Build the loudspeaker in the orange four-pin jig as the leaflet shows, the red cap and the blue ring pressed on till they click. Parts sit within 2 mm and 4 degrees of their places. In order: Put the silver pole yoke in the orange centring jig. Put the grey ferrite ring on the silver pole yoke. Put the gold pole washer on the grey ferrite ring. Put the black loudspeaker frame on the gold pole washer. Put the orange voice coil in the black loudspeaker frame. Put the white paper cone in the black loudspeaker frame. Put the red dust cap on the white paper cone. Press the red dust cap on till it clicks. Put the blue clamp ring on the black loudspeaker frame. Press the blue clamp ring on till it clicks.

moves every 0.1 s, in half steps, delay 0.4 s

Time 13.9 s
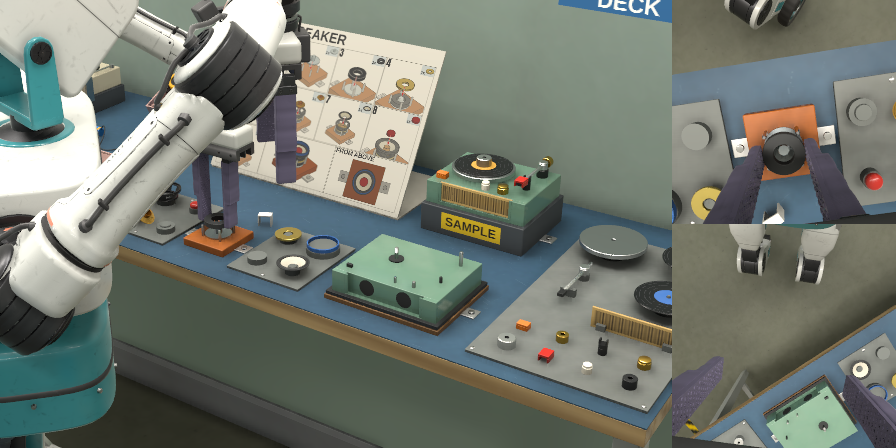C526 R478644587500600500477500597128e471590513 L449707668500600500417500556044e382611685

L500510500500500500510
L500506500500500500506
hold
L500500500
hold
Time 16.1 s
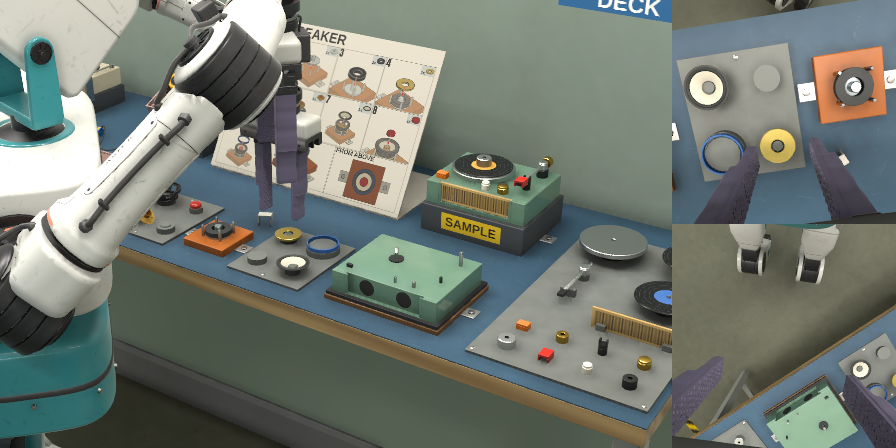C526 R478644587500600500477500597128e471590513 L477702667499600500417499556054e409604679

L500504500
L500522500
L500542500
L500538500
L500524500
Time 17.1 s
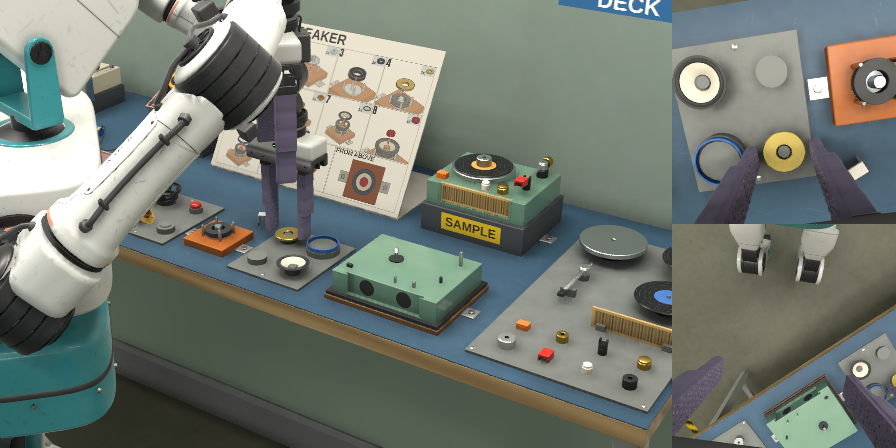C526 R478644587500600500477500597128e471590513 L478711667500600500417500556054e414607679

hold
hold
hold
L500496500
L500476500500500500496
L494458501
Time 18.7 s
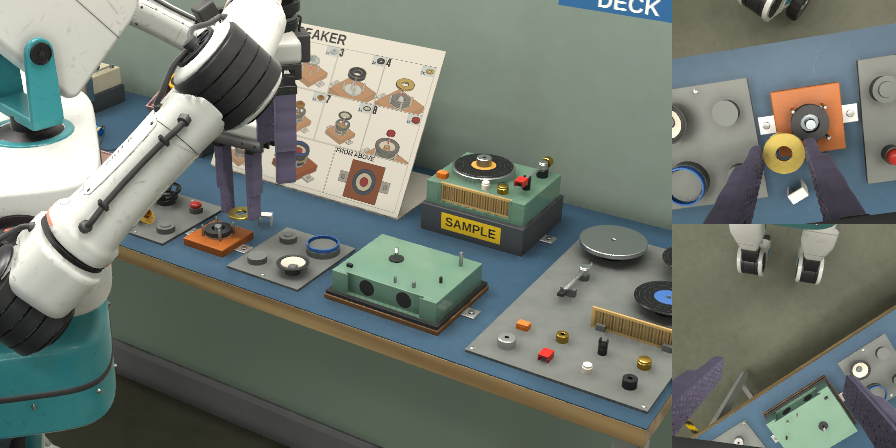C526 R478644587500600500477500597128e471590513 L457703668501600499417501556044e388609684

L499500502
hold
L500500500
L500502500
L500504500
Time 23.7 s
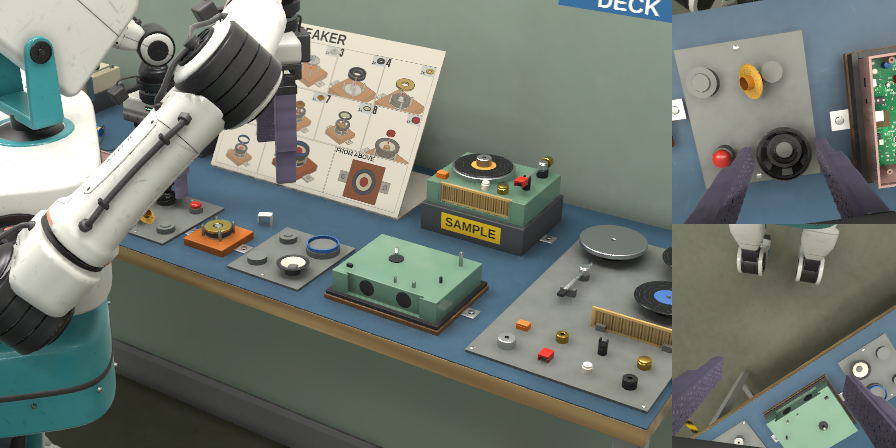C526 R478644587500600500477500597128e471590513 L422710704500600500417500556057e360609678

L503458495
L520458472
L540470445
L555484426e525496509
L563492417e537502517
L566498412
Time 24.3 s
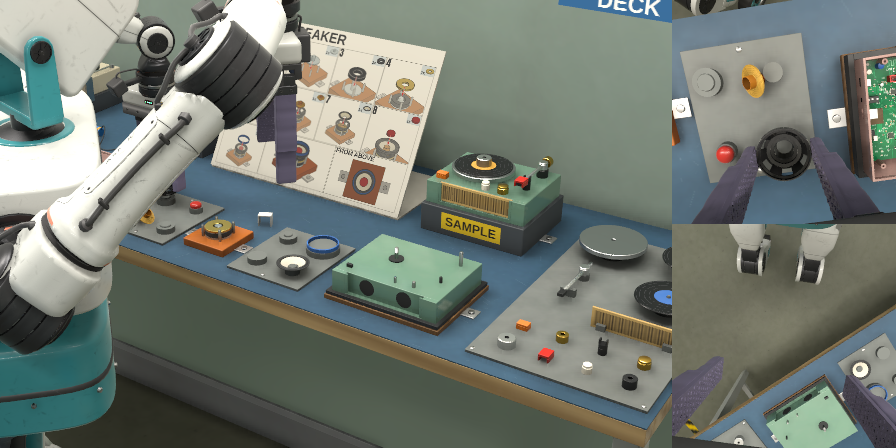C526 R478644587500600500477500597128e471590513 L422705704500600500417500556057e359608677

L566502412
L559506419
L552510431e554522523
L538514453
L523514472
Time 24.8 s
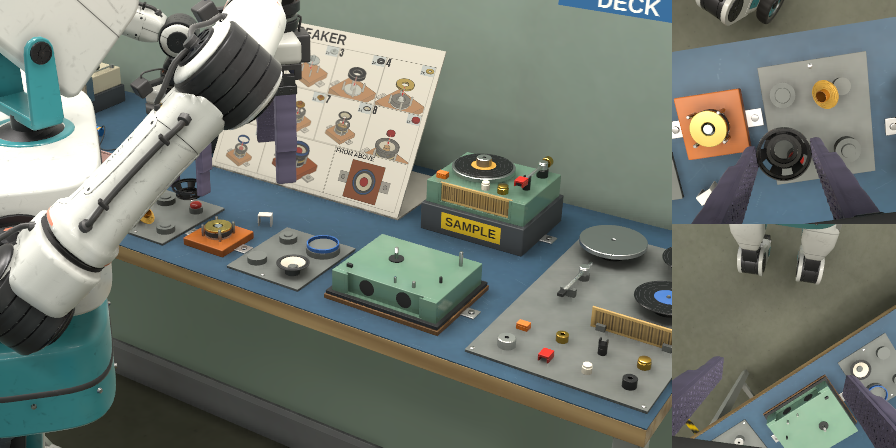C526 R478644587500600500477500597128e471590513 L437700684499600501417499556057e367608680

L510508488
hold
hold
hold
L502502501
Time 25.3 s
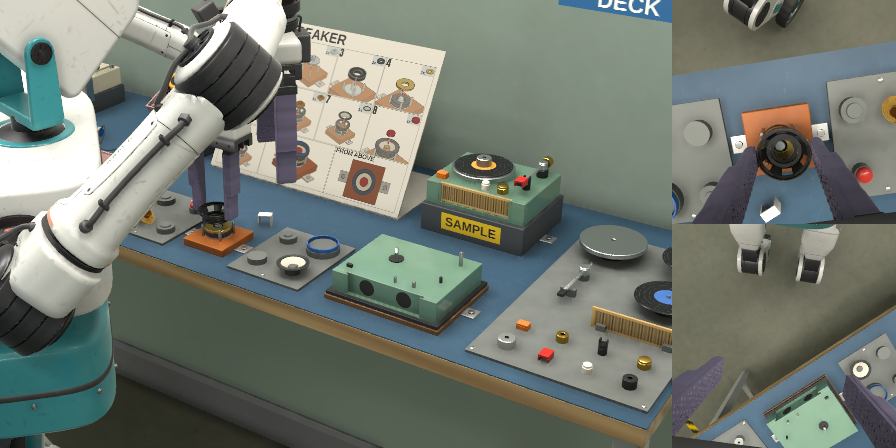C526 R478644587500600500477500597128e471590513 L449703669500600500417500556057e379613686

hold
L500504500
L500508500
L500508500
L500506500500500500510
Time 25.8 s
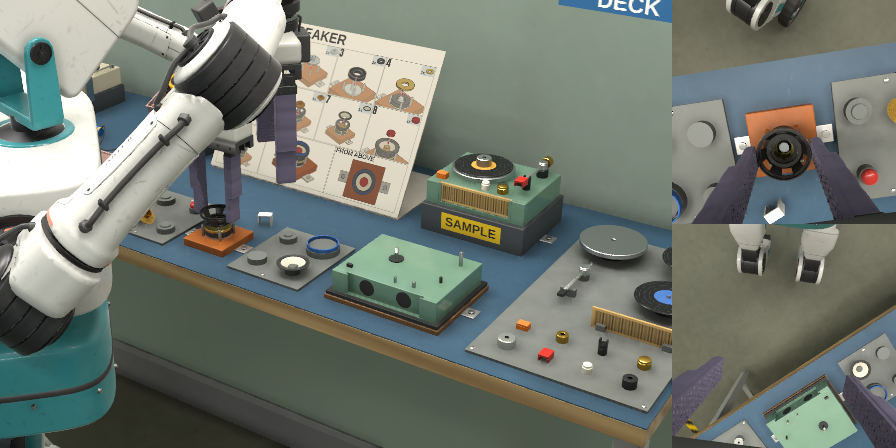C526 R478644587500600500477500597128e471590513 L449704668500600500417500556057e380613686

L500504500500500500505
hold
hold
hold
hold
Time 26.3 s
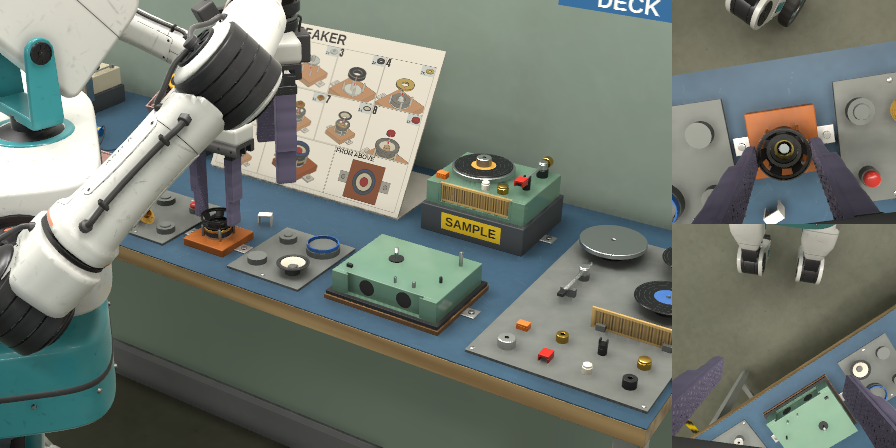C526 R478644587500600500477500597128e471590513 L449705668500600500417500556057e380613686

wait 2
L500484500
L500470500501502503500
L492468502501510510500
L478476508500520522480
L465484513500526526500
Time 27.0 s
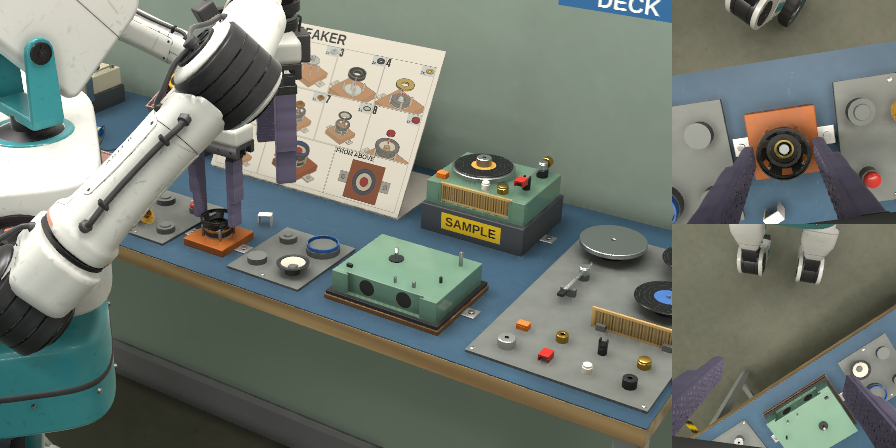C526 R478644587500600500477500597128e471590513 L449706668500600500417500556062e380613686

L453492517499528528500
L447500520500528526500
L447506523502528527500
L448510521502526527500
L450510522502526527500
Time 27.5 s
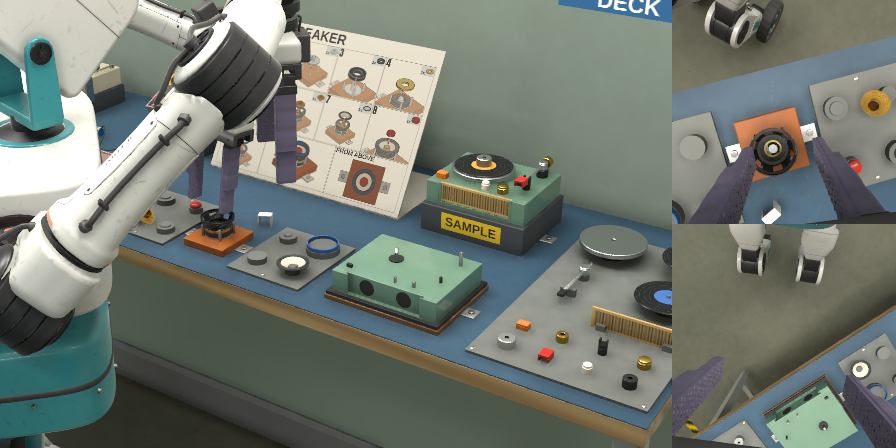C526 R478644587500600500477500597128e471590513 L445699670487599501426490567062e384609685

L451512521500528529500
L456512520500528529500
L465510518502526527500
L470508514500526526500
L475508513500526526500
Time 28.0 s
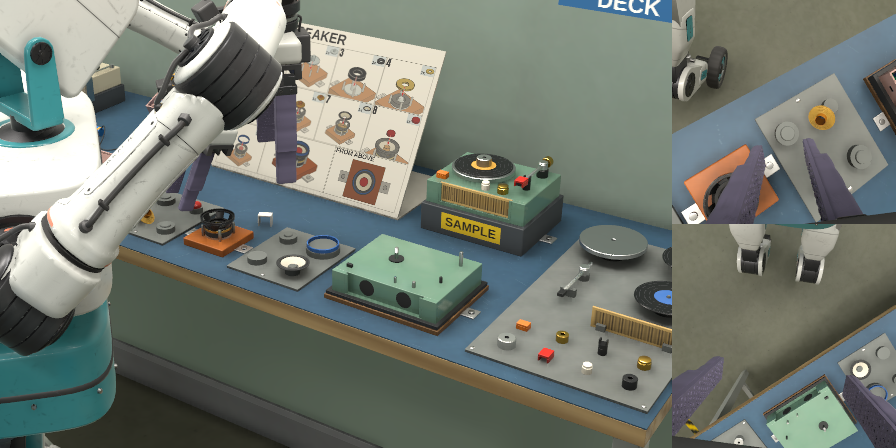C526 R478644587500600500477500597128e471590513 L431700676464593508450474583042e388608684

L481506511500526526500
L486504510500528526500
L490502508501526524500
L495500504500516514500
hold
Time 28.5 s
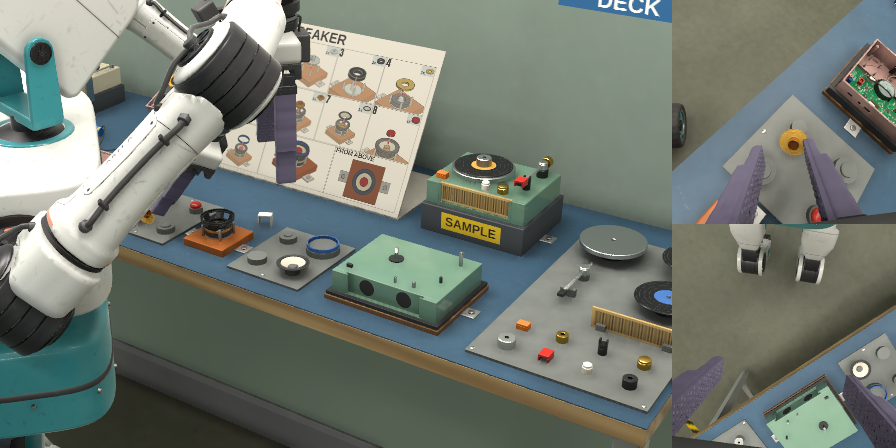C526 R478644587500600500477500597128e471590513 L421703680444581520481465592042e399607683

hold
L497520508496498502482
L496538517493496503500
L493536515496496502500
L490520508
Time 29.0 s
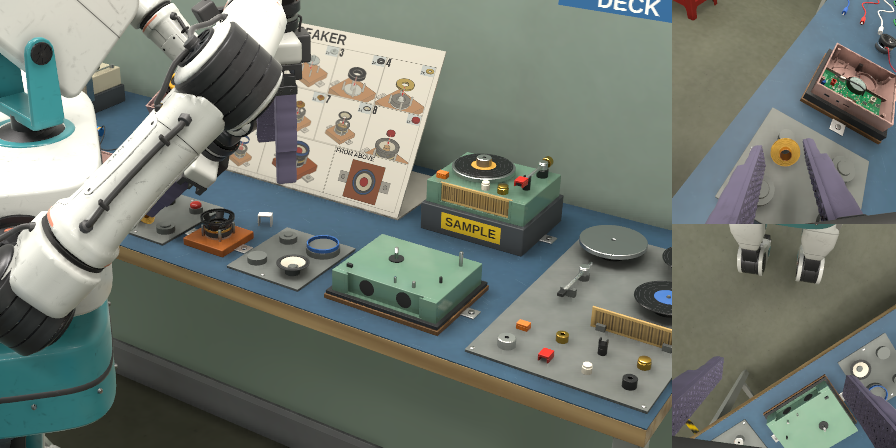C526 R478644587500600500477500597128e471590513 L419704682436570531504463593042e409606680

L492508505500500500500
L496504502
hold
hold
L500500500500500500489
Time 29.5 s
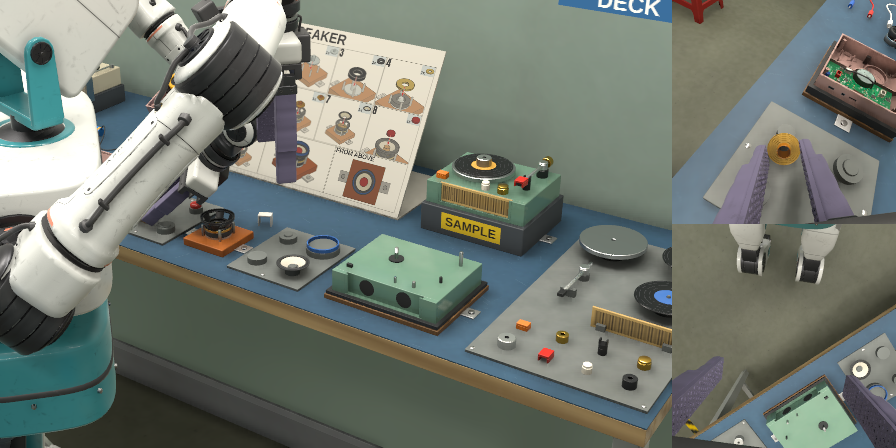C526 R478644587500600500477500597128e471590513 L417710684434570527503466594024e410610682

hold
hold
hold
L500478500
L501454498
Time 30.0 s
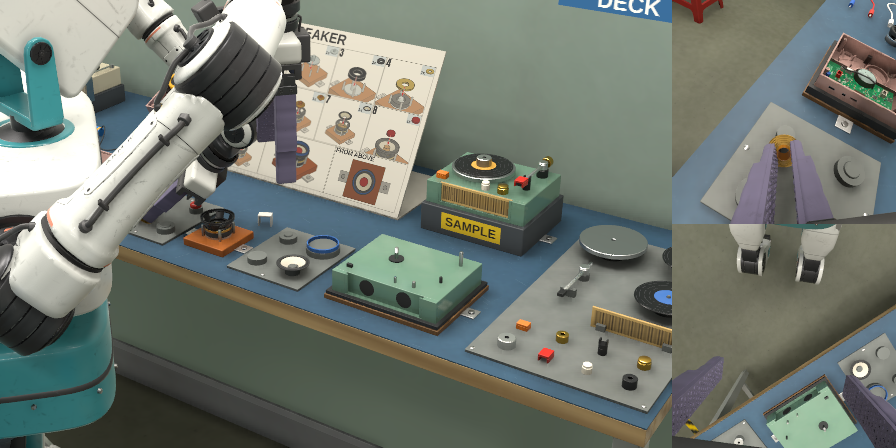C526 R478644587500600500477500597128e471590513 L417711685434570527503466594015e410611682

L499444497
L501448498499500497500
L514458493497494486500
L531468485495488475500
L548480474492486469500
L564490467493486467500
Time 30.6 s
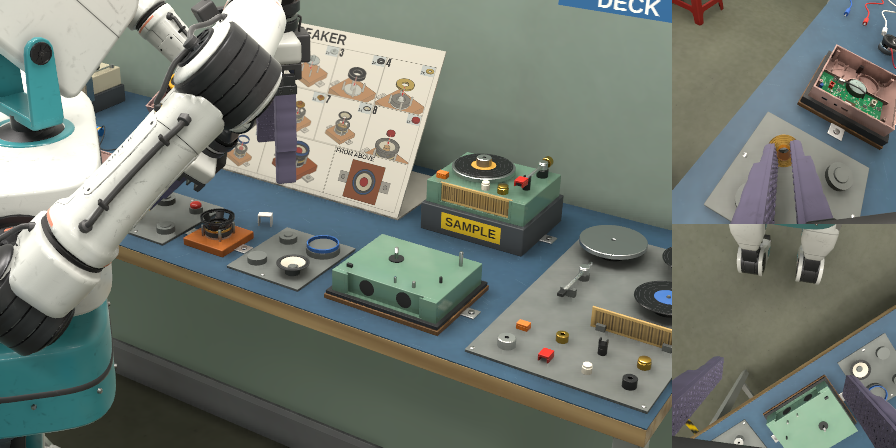C526 R478644587500600500477500597128e471590513 L417703685434570527503466594015e406607682

L572500463493484467500
L572506463493484467500
L569512466492486464500
L564516467492486464500
L553520473491486466500
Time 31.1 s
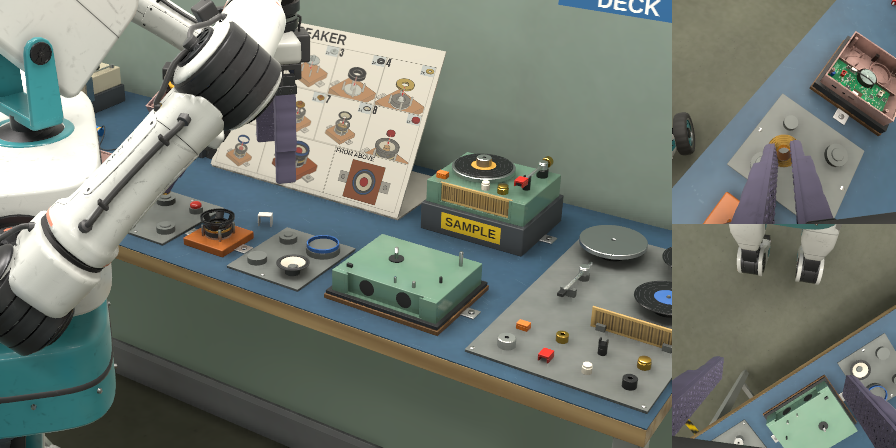C526 R478644587500600500477500597128e471590513 L427695679450585517486473595015e395605682

L541522481493486467500
L528520490494486465500e438548519
L518516495493486467500
L508508495494492480500
hold
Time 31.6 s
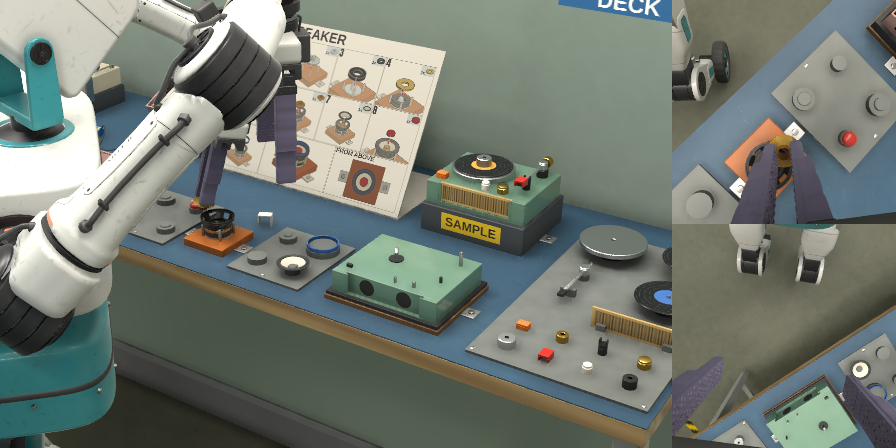C526 R478644587500600500477500597128e471590513 L445698670478597506466487593015e390609685

L500500500
hold
hold
L500502500502500501500
L500504500505500503500
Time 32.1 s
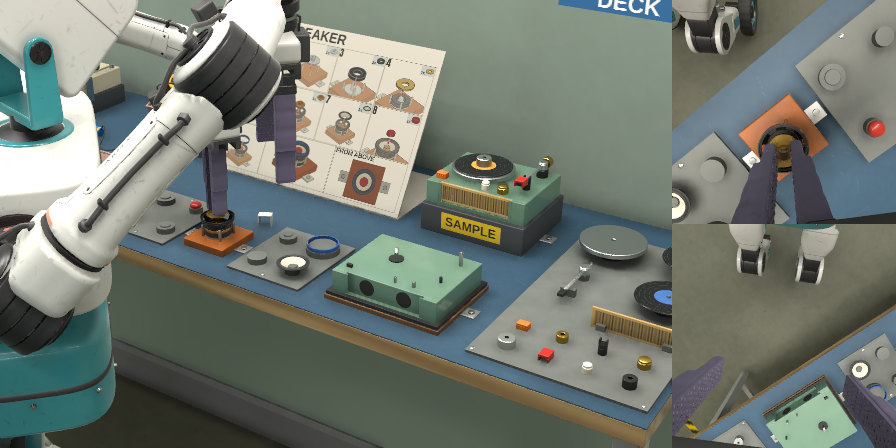C526 R478644587500600500477500597128e471590513 L449702668500600500456501590015e378620688

L500508500
L500508500
L500508500
L500510500
L500510500
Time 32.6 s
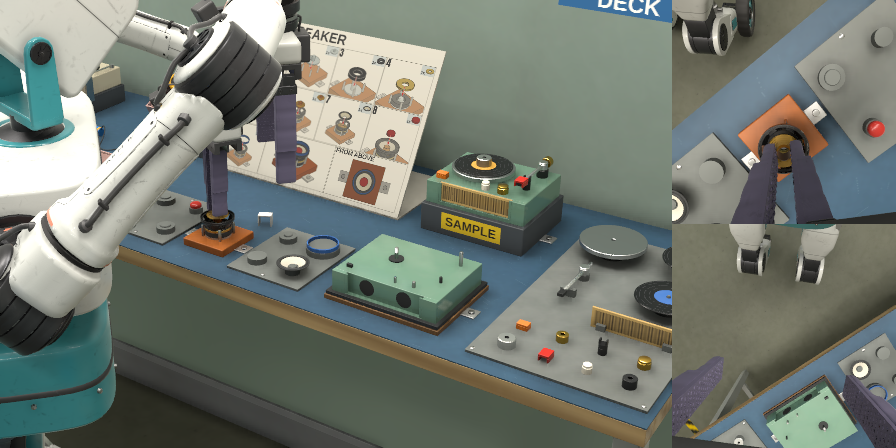C526 R478644587500600500477500597128e471590513 L449702668499600501456498590015e379619688

L500508500500500500504
hold
hold
hold
hold
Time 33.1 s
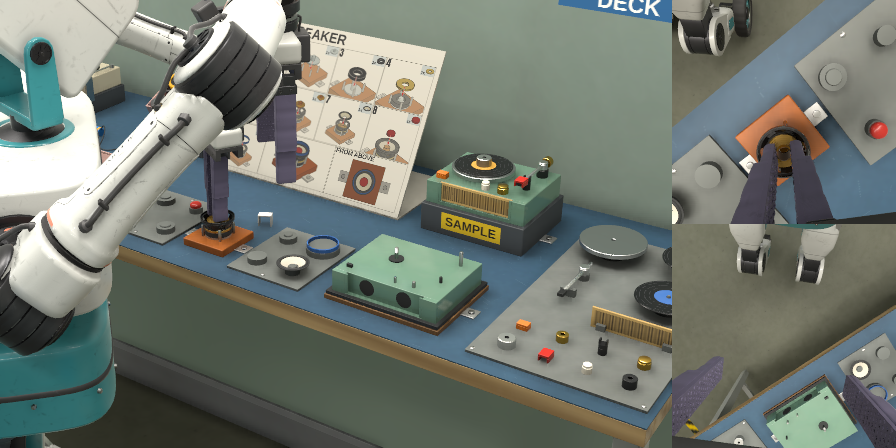C526 R478644587500600500477500597128e471590513 L449705668498600502457498590015e380619688

hold
L500486500
L504474498500498500500
L525472480500488500500
L547478457500476500540
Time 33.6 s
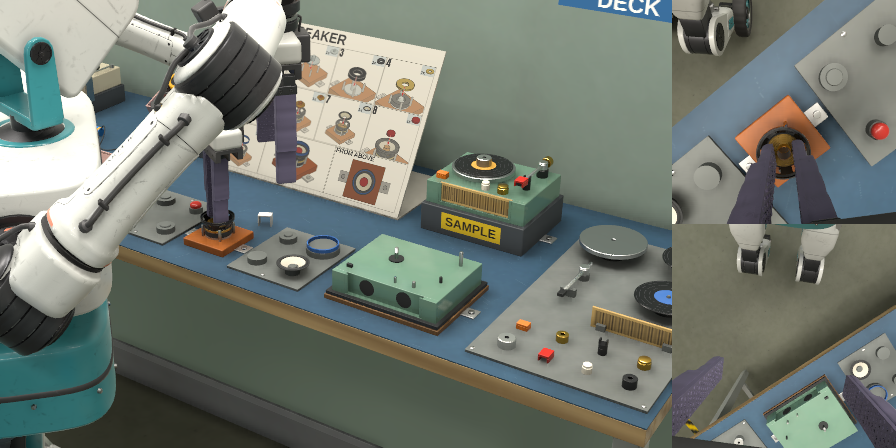C526 R478644587500600500477500597128e471590513 L449705668498600502457498590019e380619688

L567486441498472499540
L578496431498472499540
L581504426499472497537
L580508428498472496500
L573510435498472496500e585494467
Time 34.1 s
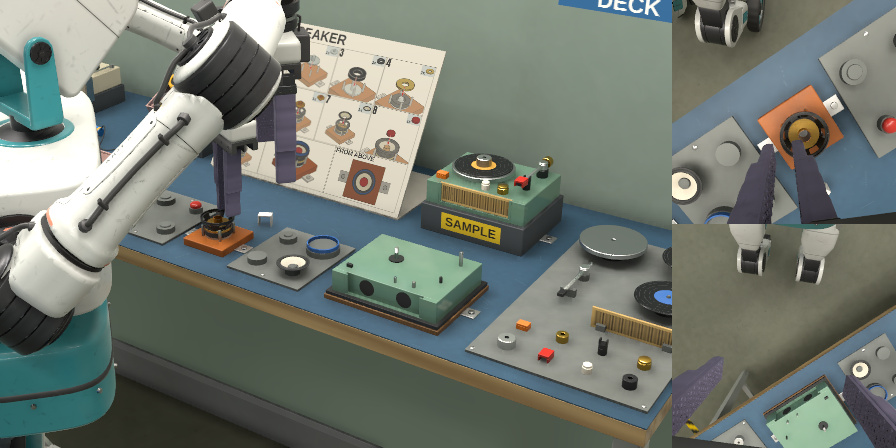C526 R478644587500600500477500597128e471590513 L456699662498600502446497584019e387612686

L562514445497472498500e571516482
L543516463497472498500e547524494
L525514480498474496500e524524503
L511508490499484497500e507516507
Le501506506
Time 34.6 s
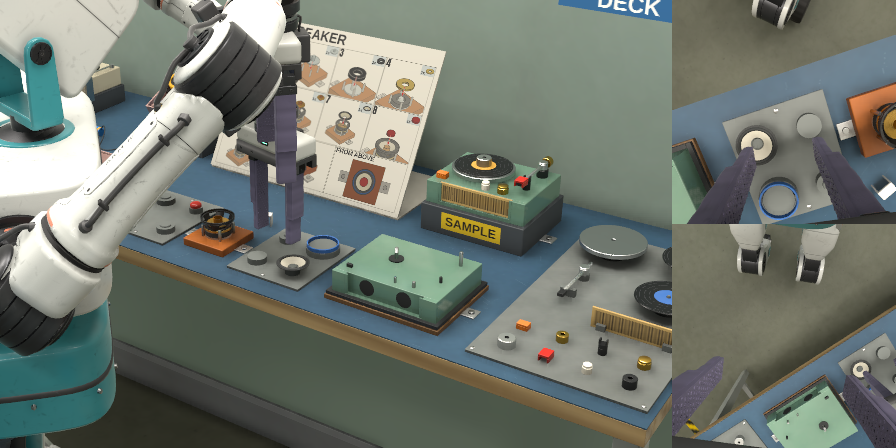C526 R478644587500600500477500597128e471590513 L476701643499600501426498568062e415601674

hold
hold
L499520502
L499538502
L500536500
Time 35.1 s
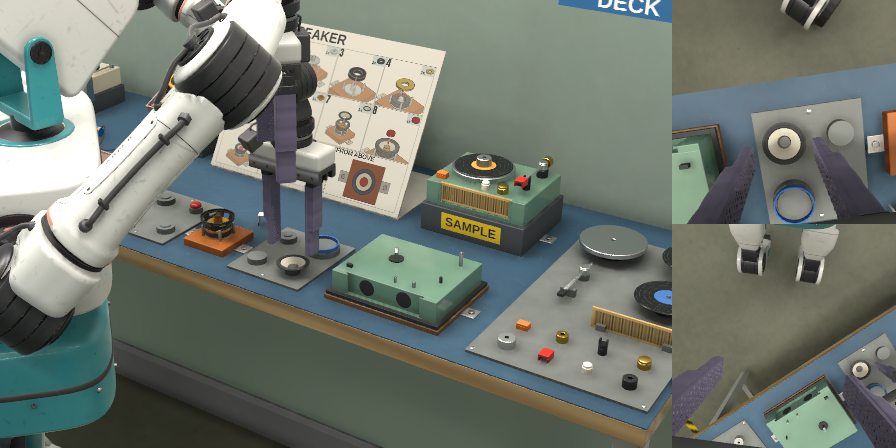C526 R478644587500600500477500597128e471590513 L481703639500600500417500556062e423605674

L500522500
L500512500
L502506501
hold
L500502500
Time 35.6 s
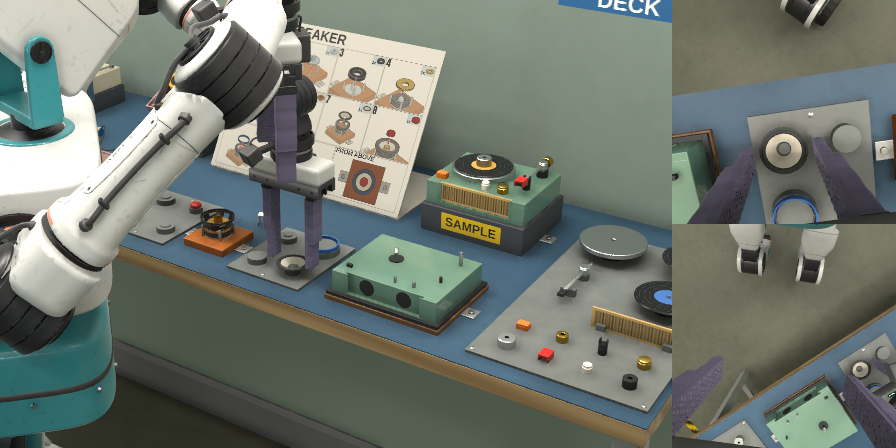C526 R478644587500600500477500597128e471590513 L481710639499600500417500556062e425607674

L498500499500500500489
L500500500
hold
L500500500
L500496500
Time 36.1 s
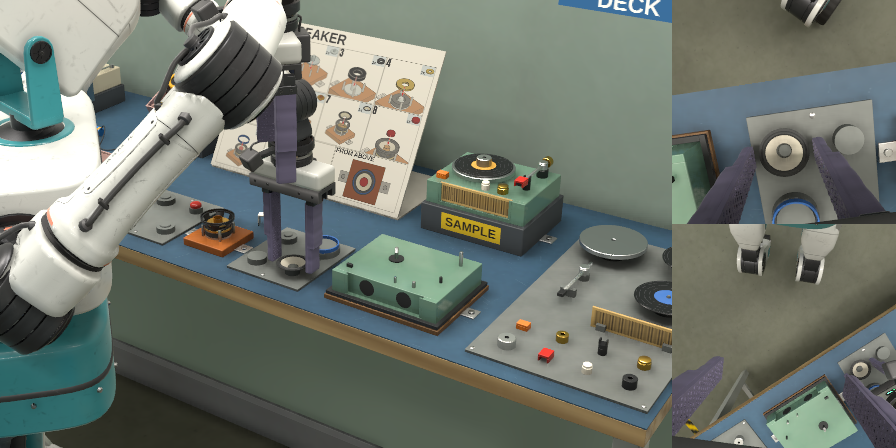C526 R478644587500600500477500597128e471590513 L481711639500600500417500556062e425607674

L500478500
L495458504
L476456523
L453466543
L435476560
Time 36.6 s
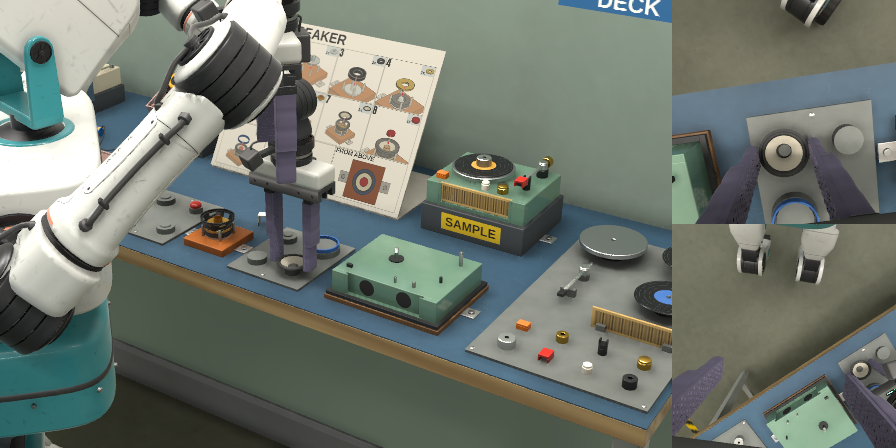C526 R478644587500600500477500597128e471590513 L481710639500600500417500556053e425607674

L425484568
L420490572
L420494572
L427500565
L437506557e414608526
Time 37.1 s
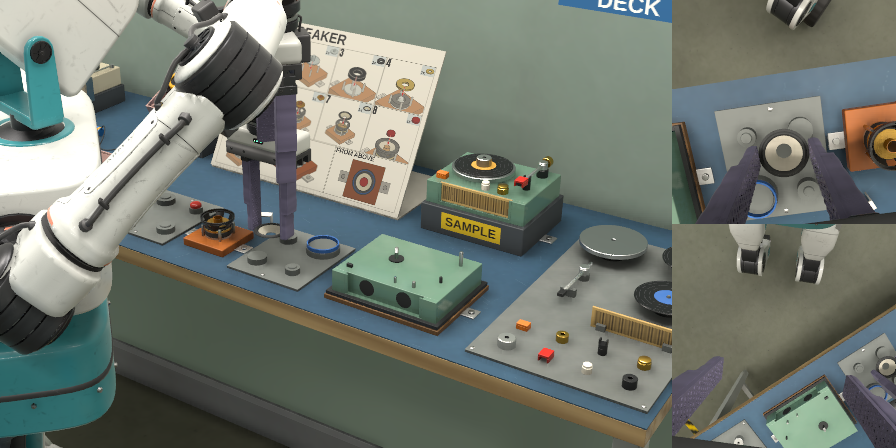C526 R478644587500600500477500597128e471590513 L470701650500600500417500556053e410607680

L455510540
L473512523
L488508511
L495504504502500501500
hold
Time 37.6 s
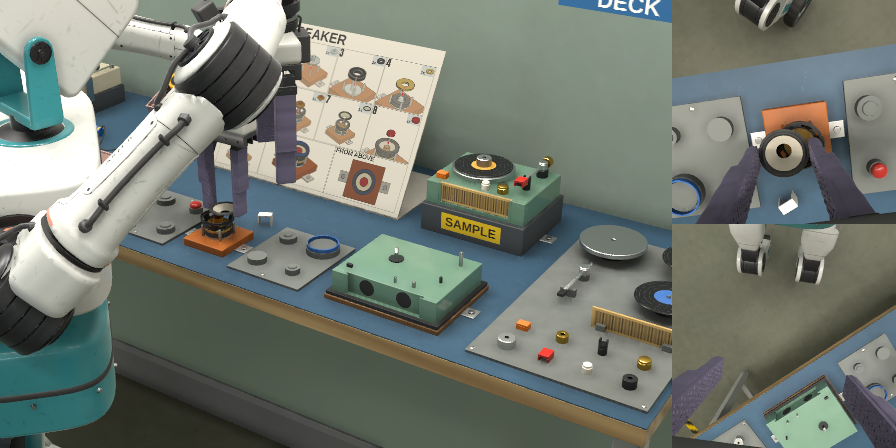C526 R478644587500600500477500597128e471590513 L451700666501600499417501556053e381628691

hold
hold
L500502500
L500504500
L500506500
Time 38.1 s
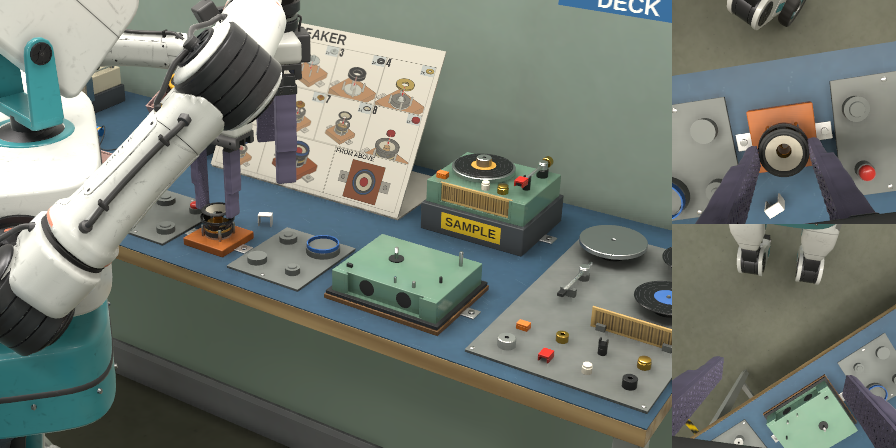C526 R478644587500600500477500597128e471590513 L449702668500600500417500556053e378639692

L500506500
L500508500
L500506500500500500506
L501504498
hold
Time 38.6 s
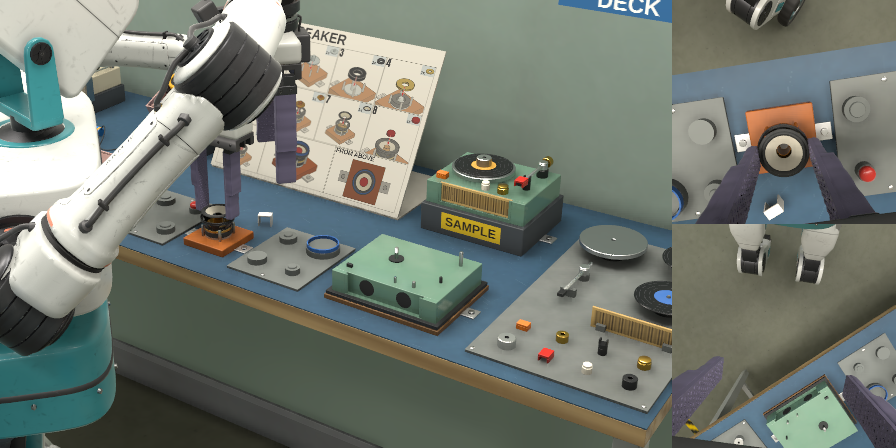C526 R478644587500600500477500597128e471590513 L449703668500600500417500556053e378638692

L500500500
hold
hold
hold
hold
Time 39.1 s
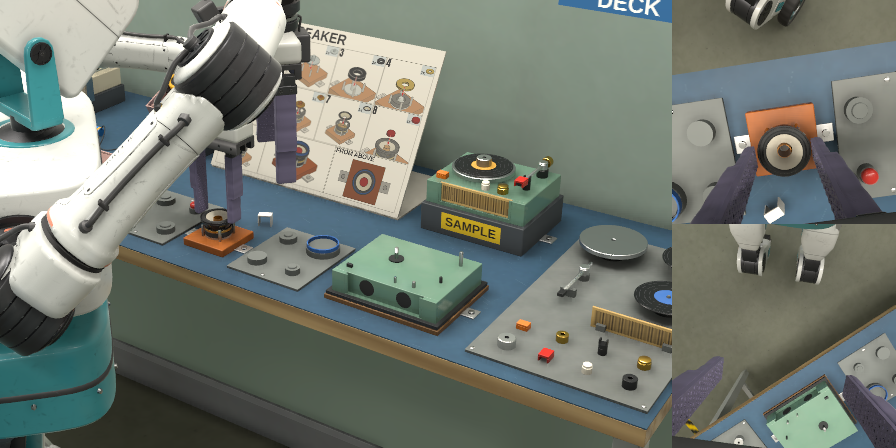C526 R478644587500600500477500597128e471590513 L449704668500600500417500556059e378638692

hold
hold
hold
hold
hold
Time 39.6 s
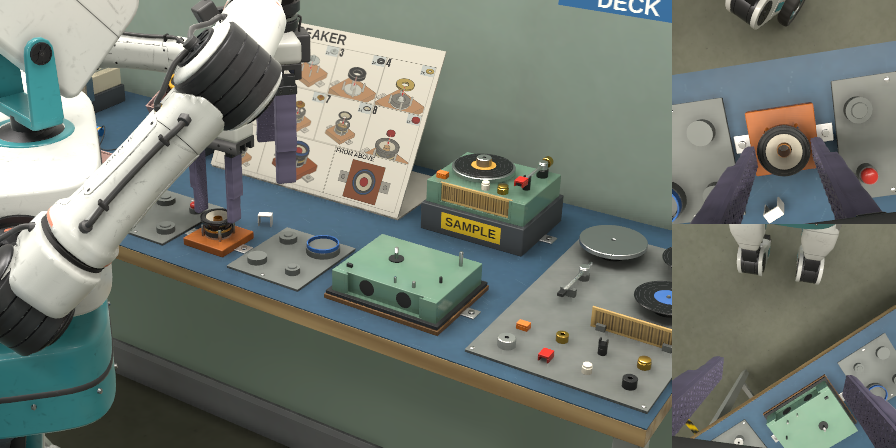C526 R478644587500600500477500597128e471590513 L449704668500600500417500556059e378638692

hold
hold
hold
hold
hold
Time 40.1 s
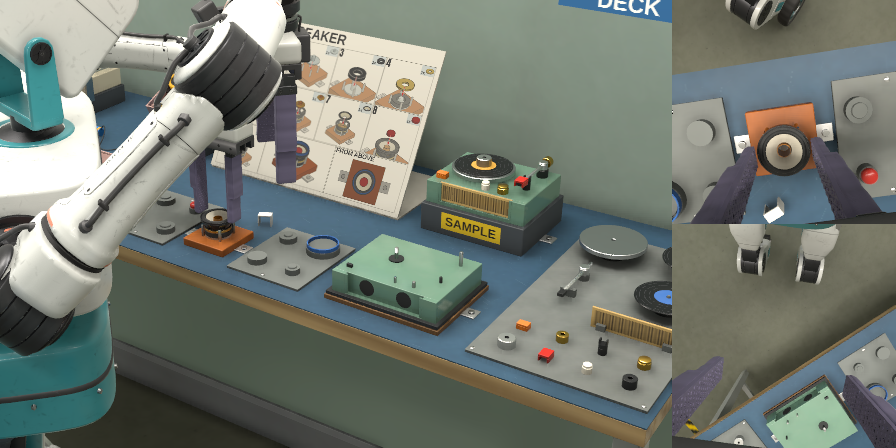C526 R478644587500600500477500597128e471590513 L449704668500600500417500556059e378638692

hold
L500496500
L499492502500500500478
L499492502
hold
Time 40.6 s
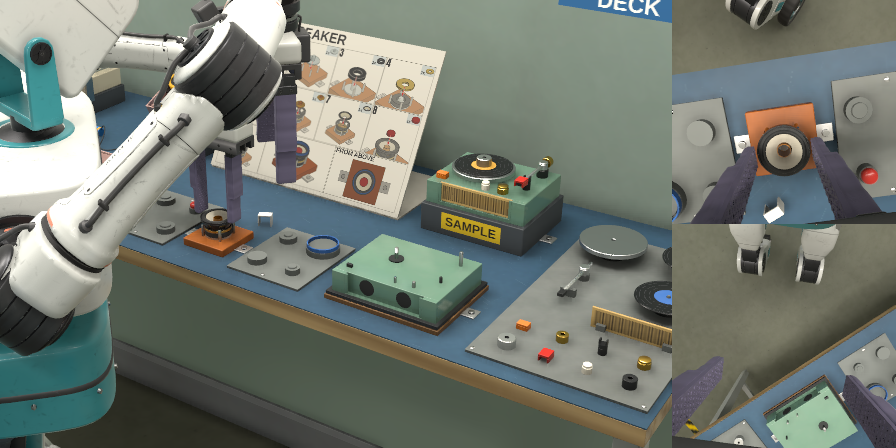C526 R478644587500600500477500597128e471590513 L449704668500600500417500556059e378638692

hold
hold
hold
hold
L500504500
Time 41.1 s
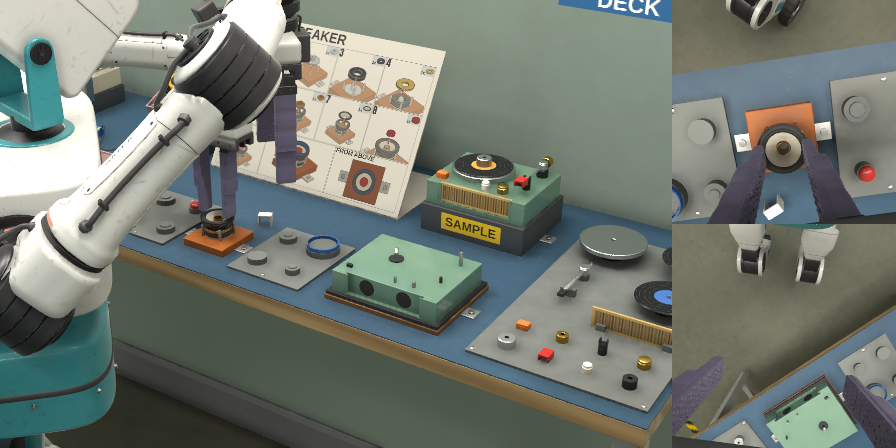C526 R478644587500600500477500597128e471590513 L449703669500600500417500556037e378639692

L500508500
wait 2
L501502498
L500502496
hold
L499502497
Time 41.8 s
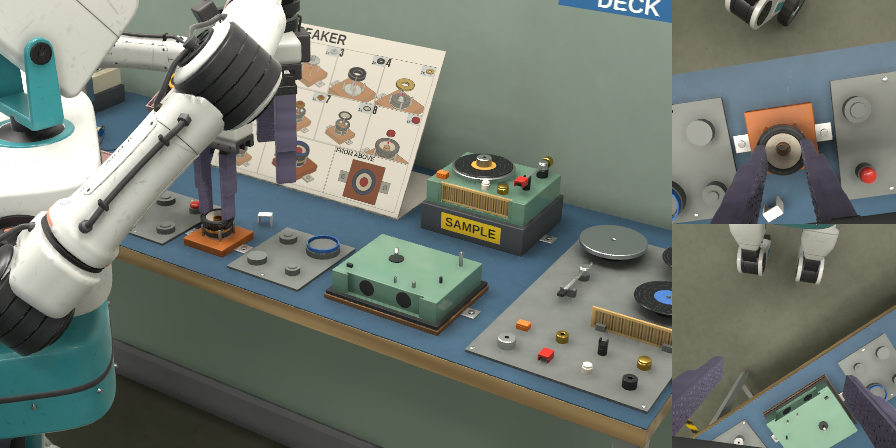C526 R478644587500600500477500597128e471590513 L449703669500600500417500556037e378639692

hold
hold
hold
L500492500
L497482505
L489476528
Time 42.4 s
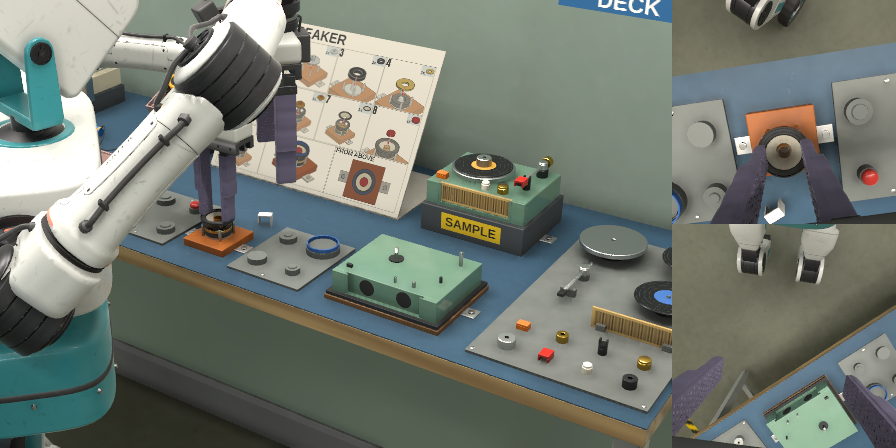C526 R478644587500600500477500597128e471590513 L449704668500600500417500556037e378638692

L476480556e485612493
L466492578e476610485
L458504587e467572481
L459510583e465534484
L463516572e467512488
